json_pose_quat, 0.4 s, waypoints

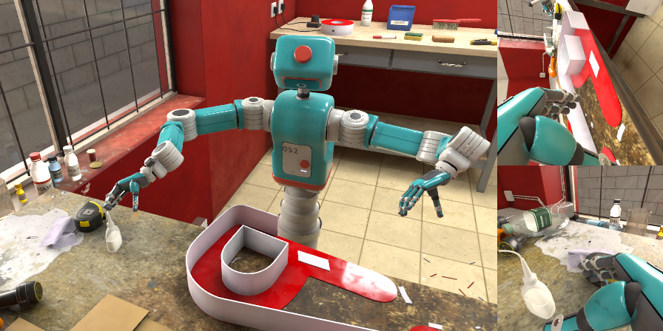R 532 -297 71, 79 20 -57, 25 -97 1, 58, tips 10 -2 83, 14 67 83, 3 65 83, -8 66 80, -18 65 69. L 378 338 122, 46 12 -88, -34 94 -5, 63, tips 10 8 81, 14 -69 82, 3 -70 83, -8 -70 80, -18 -68 68. Camera 1118 257 605, -81 -33 -49, -37 93 0
{"right": {"position": [0.532, -0.297, 0.071], "rotation": [0.055, -0.880, -0.111, -0.458], "gripper": 0.058, "thumb": [0.010, -0.002, 0.083], "index": [0.014, 0.067, 0.083], "middle": [0.003, 0.065, 0.083], "ring": [-0.008, 0.066, 0.080], "little": [-0.018, 0.065, 0.069]}, "left": {"position": [0.378, 0.338, 0.122], "rotation": [0.245, -0.174, 0.954, 0.018], "gripper": 0.063, "thumb": [0.010, 0.008, 0.081], "index": [0.014, -0.069, 0.082], "middle": [0.003, -0.070, 0.083], "ring": [-0.008, -0.070, 0.080], "little": [-0.018, -0.068, 0.068]}}

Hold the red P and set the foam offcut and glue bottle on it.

{"right": {"position": [0.574, -0.285, 0.040], "rotation": [0.056, -0.880, -0.110, -0.459], "gripper": 0.048, "thumb": [0.010, 0.004, 0.082], "index": [0.013, 0.060, 0.083], "middle": [0.003, 0.058, 0.083], "ring": [-0.008, 0.058, 0.080], "little": [-0.018, 0.060, 0.071]}, "left": {"position": [0.379, 0.338, 0.121], "rotation": [0.244, -0.174, 0.954, 0.018], "little": [-0.018, -0.069, 0.068]}}
